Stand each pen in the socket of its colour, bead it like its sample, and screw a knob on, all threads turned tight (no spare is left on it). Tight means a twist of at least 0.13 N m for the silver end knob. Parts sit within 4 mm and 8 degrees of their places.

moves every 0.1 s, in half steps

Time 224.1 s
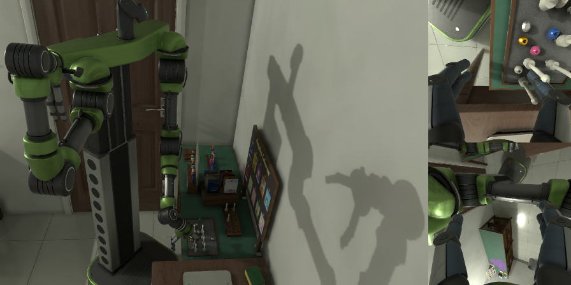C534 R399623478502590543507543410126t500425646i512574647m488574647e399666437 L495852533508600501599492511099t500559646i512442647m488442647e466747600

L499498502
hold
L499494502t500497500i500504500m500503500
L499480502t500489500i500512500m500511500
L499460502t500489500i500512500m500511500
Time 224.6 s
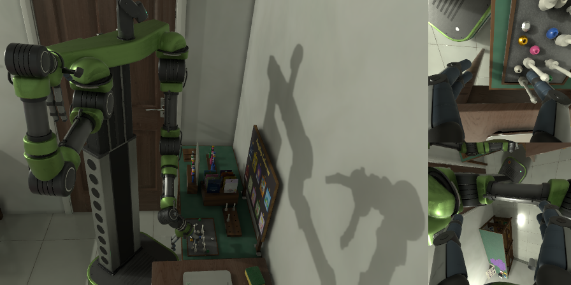C534 R399623477502590543507543410126t500425646i512574647m488574647e399666437 L495852533508600501599492511091t500555646i512447647m488446647e466747601

L499440502t500489500i500512500m500511500
L499428502t500489500i500512500m500512500
L501422503t500489500i500512500m500512500
L500422504500498500500t500489500i500512500m500512500
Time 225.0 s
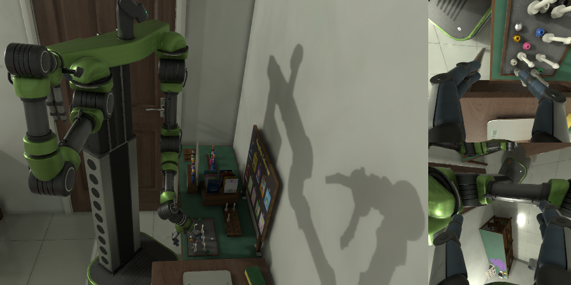C534 R399623477502590543507543410126t500425646i512574647m488574647e399666437 L495842533508600501599492511062t500541646i512462647m488461647e465748608

L501440507500494500500t500488500i500512500m500512500
L504460511500490500500t500488500i500512500m500512500
L505480513499488502500t500487500i500512500m500513500
L507490514499488502500t500487500i500512500m500513500
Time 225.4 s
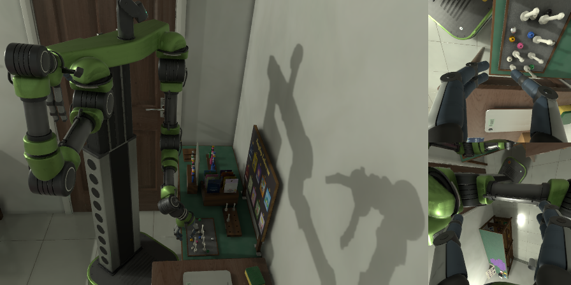C534 R399623477502590543507543410126t500425646i512574647m488574647e399666437 L495834534508600501599492515033t500526646i512476647m488475647e465749611

L507496514499486502500t500495499i500503499m500503499
L506498516499486502500t500485494i500512496m500511496
L504498515499486502500t500496499i500502499m500503499
L504498515499488502500t500487495i500510497m500511497
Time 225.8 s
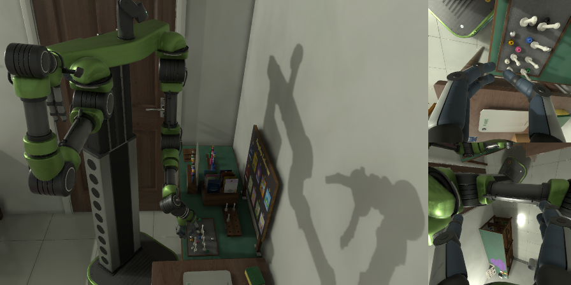C534 R399623477502590543507543410126t500425646i512574647m488574647e399666437 L496833536507600501597493522010t500513643i512486645m488485645e465749612

L507498514499488502500t500503503i500499502m500499502
L507498514498486504500t500497500i500503500m500502500
L507498514498486504500t500488494i500510496m500510496
L504498515500486504500t500504501i500498501m500498501
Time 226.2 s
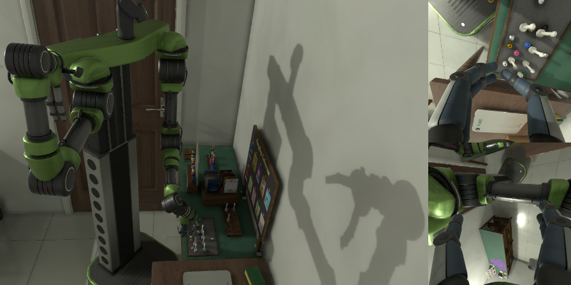C534 R399623477502590543507543410126t500425646i512574647m488574647e399666437 L497833538505600501596495529000t500508642i512490644m488490644e465749613

L504498515501486503500t500508503
L506498516499486502500
L507498514499488502500m500497501
L506498516499488502500
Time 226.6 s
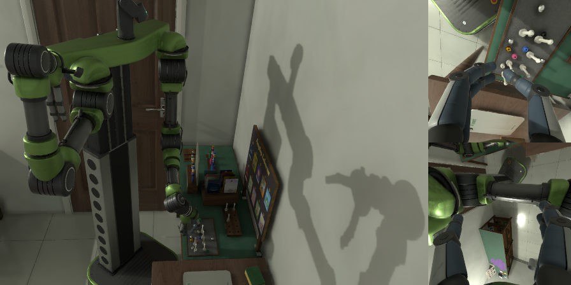C534 R399623477502590543507543410126t500425646i512574647m488574647e399666437 L498833540504600501593496536012t500515645i512486646m488486646e466749613

L505498513499488502500
L505498513499486502500
L507496514499486502500
L506496516499486502500
